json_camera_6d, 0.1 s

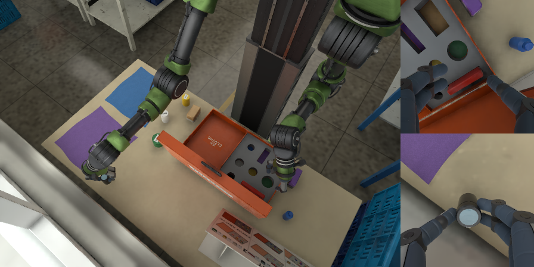R -394 181 1128, -1 46 89, 98 -16 10, 26, tips 0 -21 144, 12 21 146, -12 21 146. L 286 174 1054, -1 46 89, 22 87 -44, 55, tips 0 37 146, 12 -35 146, -12 -35 147. Base. Camera 1964, 1 -46 -89
{"right": {"position": [-0.394, 0.181, 1.128], "rotation": [-0.190, -0.875, 0.446, 0.982, -0.164, 0.098], "gripper": 0.026, "thumb": [0.000, -0.021, 0.144], "index": [0.012, 0.021, 0.146], "middle": [-0.012, 0.021, 0.146]}, "left": {"position": [0.286, 0.174, 1.054], "rotation": [0.976, -0.187, 0.109, 0.216, 0.869, -0.444], "gripper": 0.055, "thumb": [0.000, 0.037, 0.146], "index": [0.012, -0.035, 0.146], "middle": [-0.012, -0.035, 0.147]}, "base": [0.000, 0.000, 0.000]}

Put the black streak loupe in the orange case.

{"right": {"position": [-0.381, 0.149, 1.102], "rotation": [-0.191, -0.875, 0.444, 0.982, -0.165, 0.096], "gripper": 0.011, "thumb": [0.000, -0.010, 0.141], "index": [0.012, 0.012, 0.143], "middle": [-0.012, 0.012, 0.143]}, "left": {"position": [0.286, 0.174, 1.054], "rotation": [0.976, -0.187, 0.108, 0.216, 0.869, -0.445], "gripper": 0.055, "thumb": [0.000, 0.037, 0.146], "index": [0.012, -0.035, 0.147], "middle": [-0.012, -0.036, 0.147]}, "base": [0.000, 0.000, 0.000]}
